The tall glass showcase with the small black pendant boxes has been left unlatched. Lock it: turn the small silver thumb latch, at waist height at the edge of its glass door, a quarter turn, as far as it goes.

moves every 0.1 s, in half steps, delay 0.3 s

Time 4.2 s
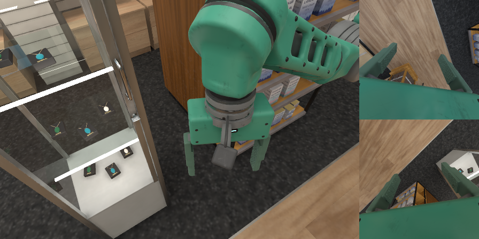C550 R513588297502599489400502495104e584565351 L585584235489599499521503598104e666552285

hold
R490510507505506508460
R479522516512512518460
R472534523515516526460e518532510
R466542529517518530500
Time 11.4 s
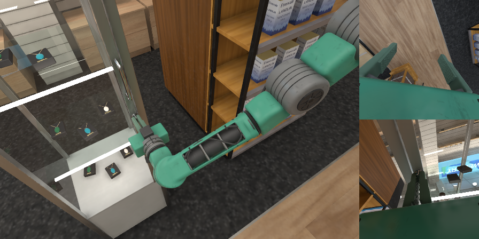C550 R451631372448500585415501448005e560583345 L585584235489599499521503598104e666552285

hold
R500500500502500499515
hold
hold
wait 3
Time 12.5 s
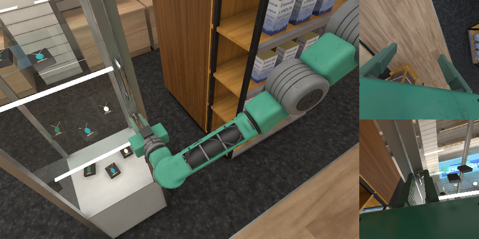C550 R451631372448500586414501448021e560583345 L585584235489599499521503598104e666552285

R539500435500500500540
R548500419500500500540
R555500412500500500540
R547500422500500500535
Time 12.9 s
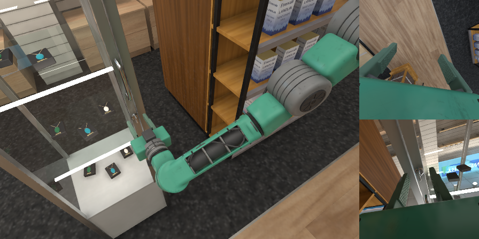C550 R453631367448500586414501448051e562583344 L585584235489599499521503598104e666552285

R536500441
R520498465
R509500485
R502500499
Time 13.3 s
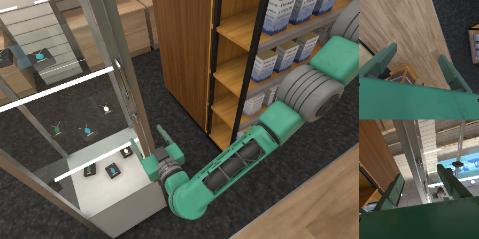C550 R464631349448500585415501448092e566584339 L585584234489599499521503598104e666552285

hold
hold
R500500500
hold
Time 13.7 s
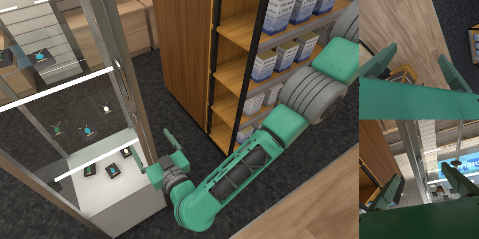C550 R466631346448500585415501448104e567584338 L585584235489599499521503598104e666552285

hold
hold
hold
hold
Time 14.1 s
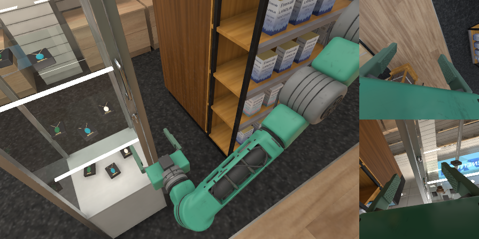C550 R466631346448500585415501448104e567584338 L585584235489599499521503598104e666552285

hold
hold
hold
hold
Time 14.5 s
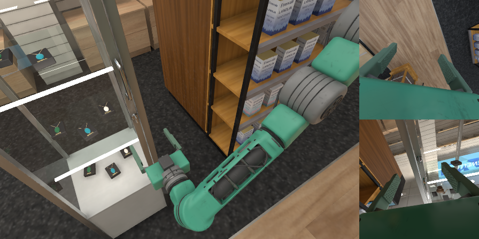C550 R466631346448500585415501448104e567584338 L585584235489599499521503598104e666552285

done
